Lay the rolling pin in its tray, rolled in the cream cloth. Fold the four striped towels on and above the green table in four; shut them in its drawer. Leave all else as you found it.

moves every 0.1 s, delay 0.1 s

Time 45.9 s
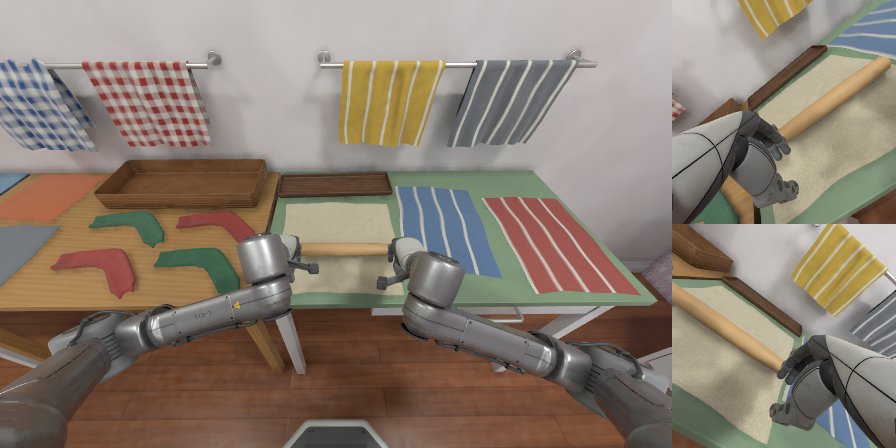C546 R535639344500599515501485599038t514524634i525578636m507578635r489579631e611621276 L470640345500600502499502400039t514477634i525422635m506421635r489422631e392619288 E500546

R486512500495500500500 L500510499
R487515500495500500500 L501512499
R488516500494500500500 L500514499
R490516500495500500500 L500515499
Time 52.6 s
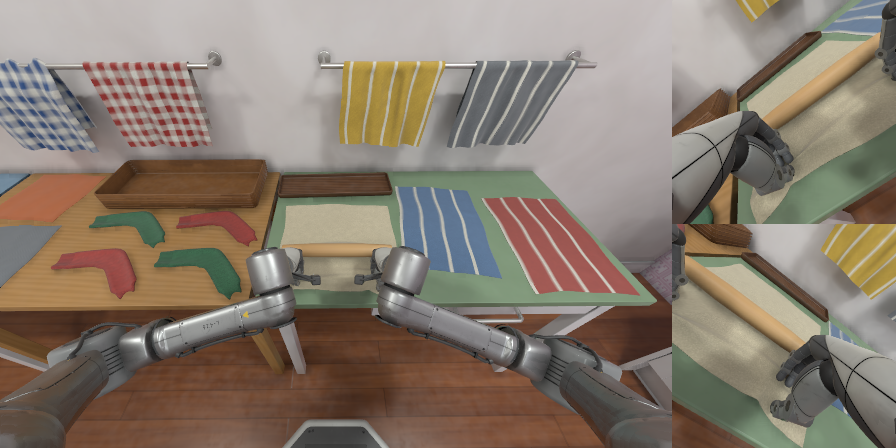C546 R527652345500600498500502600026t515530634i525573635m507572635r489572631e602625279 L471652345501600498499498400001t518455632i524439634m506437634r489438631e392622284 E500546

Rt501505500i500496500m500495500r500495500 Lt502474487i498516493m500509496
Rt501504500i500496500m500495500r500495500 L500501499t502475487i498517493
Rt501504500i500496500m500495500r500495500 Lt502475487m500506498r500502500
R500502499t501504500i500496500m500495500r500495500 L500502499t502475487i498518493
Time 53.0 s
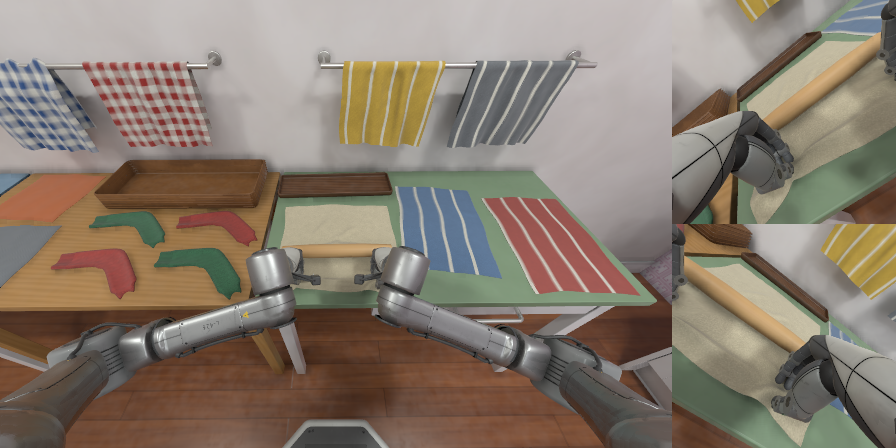C546 R527652345500600498500502600015t516536634i525566635m507567635r489566631e602625279 L471652345501600499499499400000t518453631i524438634m506441633r489441631e392622283 E500546

Rt501504500i500496500m500495500r500495500 Lt502475487m500507498
Rt501504500i500496500m500495500r500495500 Lt503474486i497518492r499501500
Rt501505500i500496500m500495500r500495500 L500501499t503473486i496518492m499508497r499502500
R501501499t501505500i500496500m500495500r500495500 Lt503473487r500502500
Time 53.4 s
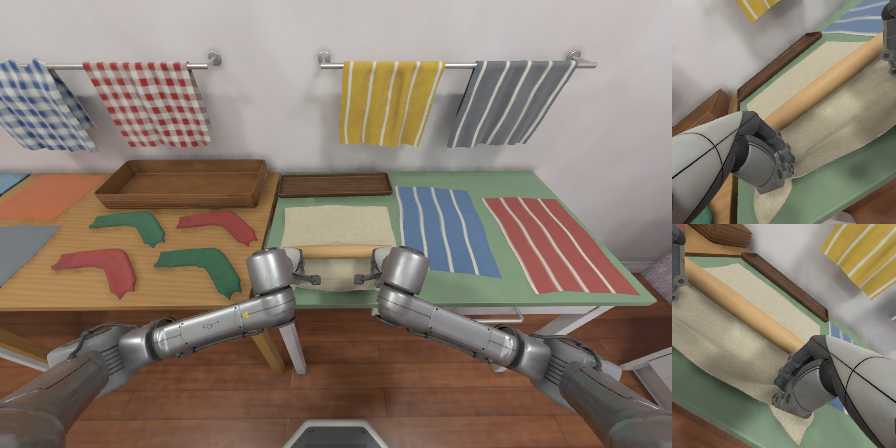C546 R527652345500600498500502600006t517540635i525561635m507562635r489560632e602625279 L471652345501600499499499400000t518453631i526440634m507442634r488443631e392622284 E500546

Rt501505500i500496500m500495500r500495500 L500502499t503473486
Rt501505500i500496501m500494500r500494500 Lt503473486
Rt501506500i500495500m500494500r500495500 Lt503473486i495519492m500508496r500501500
R500502499t501507499i500493499m500498499 L500501499t503473486
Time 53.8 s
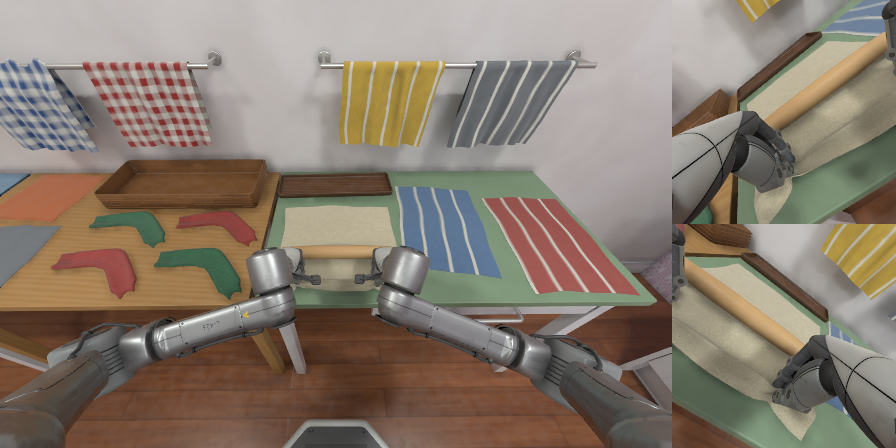C546 R527652345500600498500502600000t517542636i525558637m507558637r489553632e602625279 L471652345501600499499499400000t518453632i525440634m506442634r489444631e392622284 E500546

Rt501507498i499495498m499496498 Lt503473486
Rt503522492i497487495m499492496 Lt503473486
R500501499t504535484i495480491m499488494 Lt503473486i499521491m500507497
Rt506542478i494478489m499486493 Lt503473486
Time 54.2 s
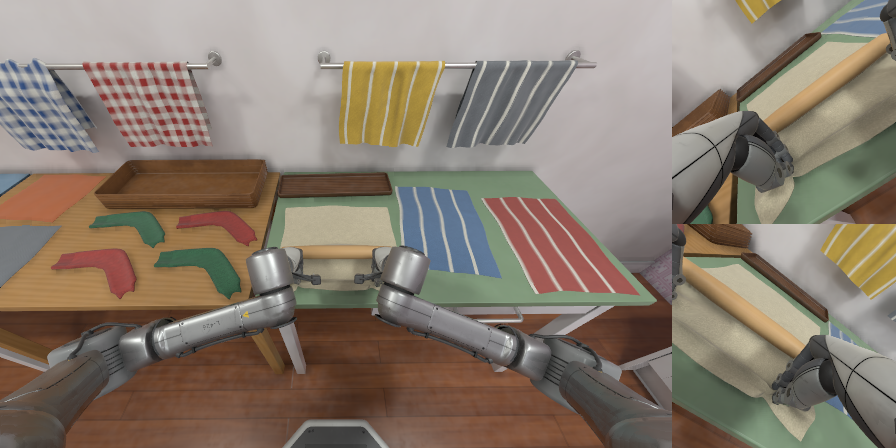C546 R527652345500600498500502600000t517542636i525555636m507557636r489552632e602625280 L471652345501600499499499400000t518452632i521438635m506443633r489445631e392622284 E500546

Rt506542478 Lt503473486
R500502499t506542479 Lt503473486
Rt505540479 Lt503473486i503522491
R501501499t505539480i493479490 Lt503473486
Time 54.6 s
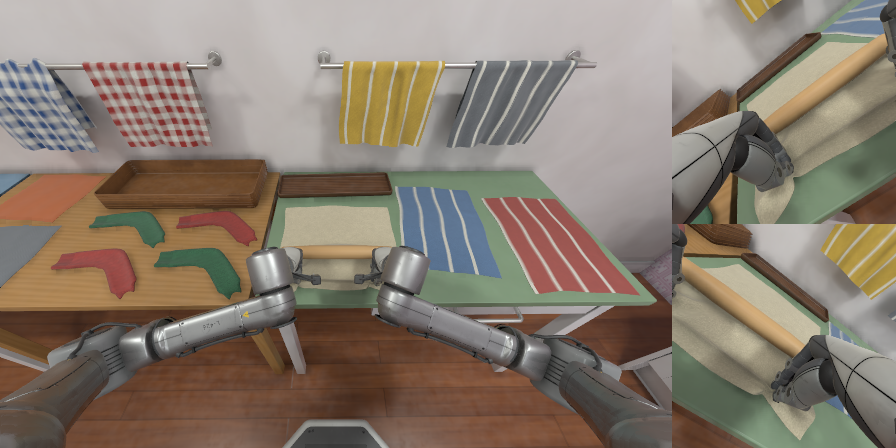C546 R527652345499600498500502600000t517544635i527555636m507557636r489552632e602625279 L471652345501600499499499400000t518451631i520438636m506444634r489445631e392622284 E500546

Rt505539480 L499502499t503473486m500507497r500501500
R500502499t505539480 Lt503473485i496522490m499508496
Rt505539479 Lt503473486r500502500
Rt505539479 Lt503473485i493520491m499509495
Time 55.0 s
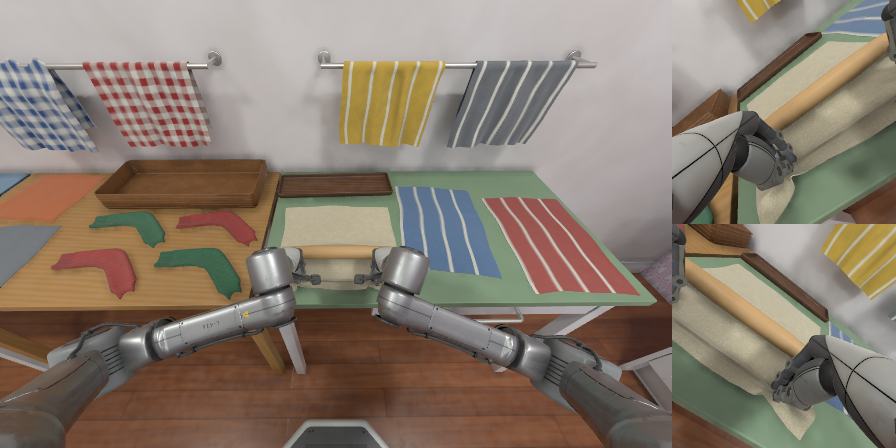C546 R527652345500600498500502600000t517544635i527556636m507557636r489552632e602626279 L471652345501600499499499400000t519449631i531444634m505443634r489446631e392622284 E500546

Rt505539479 Lt503475486i491515493
Rt505539479 Lt502477487i492517492m500505498
Rt505539479 Lt502480488i495521490
Rt505539479 Lt501483490i492517492
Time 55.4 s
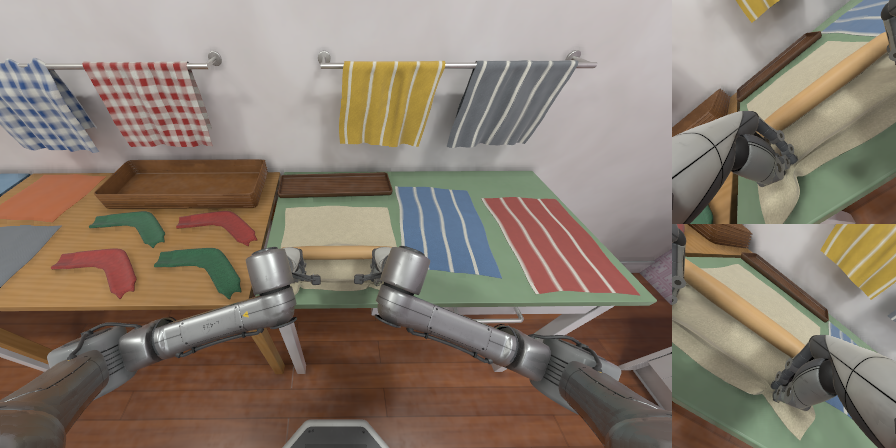C546 R527652345500600498500502600000t517544635i526556636m507557636r489552632e602625279 L471652345501600499499499400000t521440628i529444634m505452630r489447631e392622283 E500546

Rt505539479 Lt501484490r500501500
Rt505539479 Lt501483490i494522490
R501501500t505539479 L499501500t501482490i497526489
R501500500t505539479 L499500500t501482490
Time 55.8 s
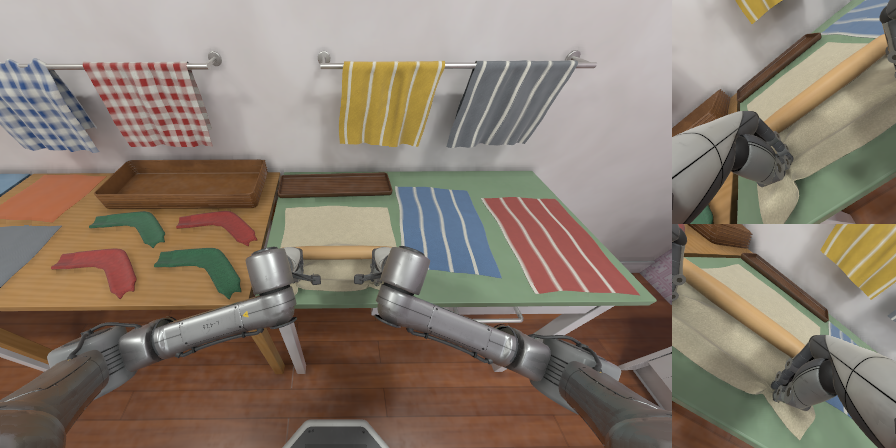C546 R527652345500600498500502600000t517544635i526556636m507557636r489552632e602626279 L471652345501600499499499400000t520441628i527438637m505453630r489448631e392622284 E500546

Rt505539479 L500500500t501483490i494524489
Rt505539479 Lt501482489
R500499499t505539479 L500499499t501482489
Rt505539479 Lt501482489
Rt505539479 Lt501482489
Rt505539479 Lt501482489
Rt505539479 Lt501482489
